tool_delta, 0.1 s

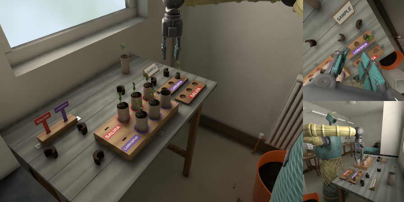R 82 419 860, 0 100 0, 100 0 -1, 40. Camera 1451, 0 62 78, 100 0 0

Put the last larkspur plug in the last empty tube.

R525519511500500519500
